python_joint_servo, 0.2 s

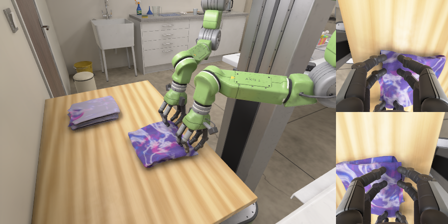R joints -44 -49 44 97 143 98 7, 276 -51 36, 21 3 -98, -97 -13 -21, 23, tips 18 -20 147, 18 19 147, -18 19 146, -18 -19 146. L joints -36 -55 41 103 21 -97 -106, 259 110 36, 20 3 -98, 97 13 20, 22, tips 18 19 147, 18 -19 146, -18 -20 146, -18 19 147. Torso joints 804. Base. Camera 496 544 518, -27 -78 -57, -95 32 1
right.servo_j([-0.770, -0.859, 0.771, 1.688, 2.493, 1.712, 0.118])
right.gripper.move(0.023)
right.move_thumb(0.018, -0.020, 0.147)
right.move_index(0.018, 0.019, 0.147)
right.move_middle(-0.018, 0.019, 0.146)
right.move_ring(-0.018, -0.019, 0.146)
left.servo_j([-0.633, -0.965, 0.714, 1.806, 0.369, -1.693, -1.846])
left.gripper.move(0.022)
left.move_thumb(0.018, 0.019, 0.147)
left.move_index(0.018, -0.019, 0.146)
left.move_middle(-0.018, -0.020, 0.146)
left.move_ring(-0.018, 0.019, 0.147)
torso.move(0.804)
base.move(0.000, 0.000, 0.000)

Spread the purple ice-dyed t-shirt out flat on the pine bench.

right.servo_j([-0.784, -0.855, 0.747, 1.686, 2.498, 1.668, 0.156])
right.gripper.move(0.022)
right.move_thumb(0.018, -0.019, 0.147)
left.servo_j([-0.653, -0.958, 0.692, 1.798, 0.332, -1.647, -1.840])
left.move_thumb(0.018, 0.020, 0.147)
left.move_ring(-0.018, 0.020, 0.147)
